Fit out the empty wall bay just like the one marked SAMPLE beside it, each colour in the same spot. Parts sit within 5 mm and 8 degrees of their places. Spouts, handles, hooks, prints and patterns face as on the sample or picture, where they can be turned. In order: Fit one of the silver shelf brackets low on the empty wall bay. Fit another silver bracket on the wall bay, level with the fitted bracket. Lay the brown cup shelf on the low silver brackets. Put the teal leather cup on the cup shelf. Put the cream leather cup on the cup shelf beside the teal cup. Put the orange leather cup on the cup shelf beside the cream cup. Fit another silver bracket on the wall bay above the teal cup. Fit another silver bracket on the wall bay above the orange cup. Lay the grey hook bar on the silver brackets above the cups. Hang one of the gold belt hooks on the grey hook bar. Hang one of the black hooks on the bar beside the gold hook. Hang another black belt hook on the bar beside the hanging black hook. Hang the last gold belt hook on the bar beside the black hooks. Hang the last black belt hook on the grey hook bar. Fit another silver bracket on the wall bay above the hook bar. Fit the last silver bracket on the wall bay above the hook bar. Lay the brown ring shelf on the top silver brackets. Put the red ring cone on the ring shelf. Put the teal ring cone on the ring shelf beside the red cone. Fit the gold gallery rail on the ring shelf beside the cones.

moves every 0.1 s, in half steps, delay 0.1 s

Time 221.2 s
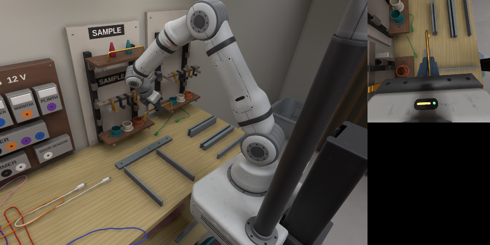C534 R486632485539582542572502431006e526524421

R554410556
R554410556
R554410556
R554410556
R554410556
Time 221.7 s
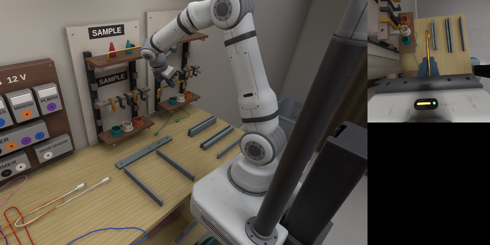C534 R500609499539582542572502431006e540517419

R553410558
R553410558503500499500
R554410556
R554410556
R552412560
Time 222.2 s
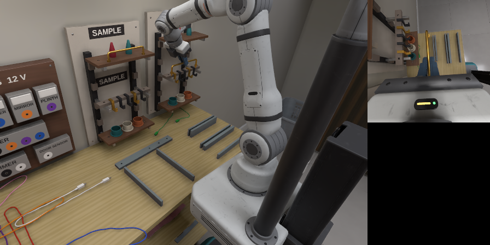C534 R516584515539582543572502431006e549515419

R549414565
R538418573
R525422584
R505434596502500501500
R490446603
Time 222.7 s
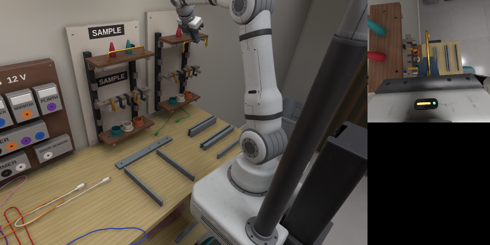C534 R524565532539582542572502430006e548519430

R476462600
R469476592
R470498568
R479512543
R490512519
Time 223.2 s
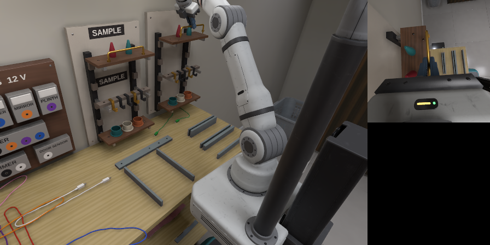C534 R518559554538582542572502430006e539536451

hold
hold
R498500499
hold
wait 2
R500504500502500501500
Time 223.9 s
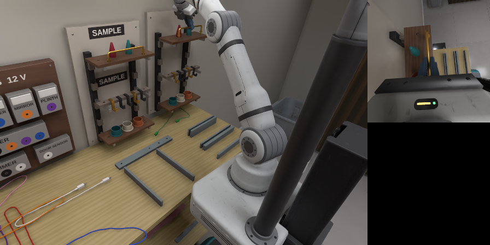C534 R517560555538582543572503431006e538537452

R498510499
R499514497
R501516498
R502518501
R502518501
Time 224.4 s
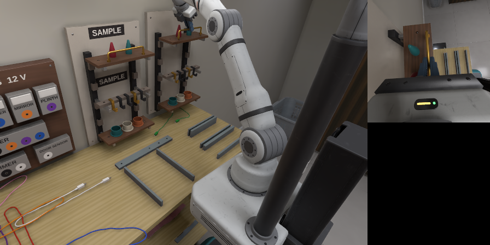C534 R517563555538582544572504431006e539535450

R500516500
hold
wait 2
R499506502
R500510504
R499514506
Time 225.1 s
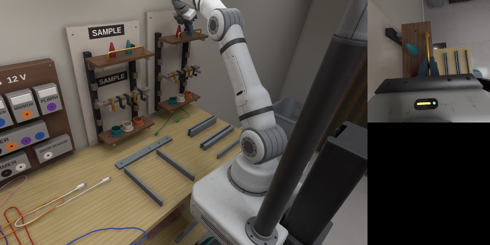C534 R517565555538582544572504431006e539535450

R499516506
R499518506
hold
hold
R500510504
R499504502497500501510
